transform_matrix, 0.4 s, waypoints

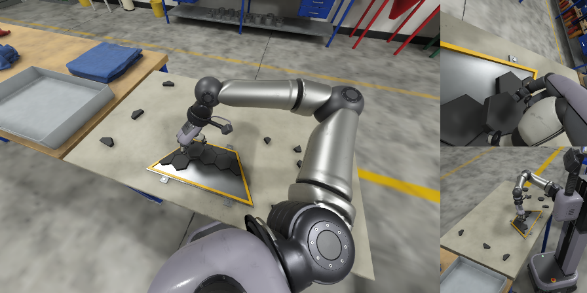R 382 -38 55, 3 -14 -99, -12 98 -14, 34, tips 13 8 104, 12 70 105, 6 38 53, -8 36 47. Base. Head -21 58. Camera 115 -26 472, 50 -19 -85, -36 -93 0
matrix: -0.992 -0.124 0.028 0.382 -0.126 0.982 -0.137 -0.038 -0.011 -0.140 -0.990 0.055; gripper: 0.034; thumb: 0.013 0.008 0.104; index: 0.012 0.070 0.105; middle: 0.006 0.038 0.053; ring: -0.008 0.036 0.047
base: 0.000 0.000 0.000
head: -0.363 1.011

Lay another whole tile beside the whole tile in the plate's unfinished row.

matrix: -0.939 -0.339 0.053 0.330 -0.343 0.927 -0.149 -0.018 0.001 -0.158 -0.987 0.051; gripper: 0.019; thumb: 0.013 0.023 0.103; index: 0.014 0.054 0.104; ring: -0.008 0.035 0.047
head: -0.362 1.009
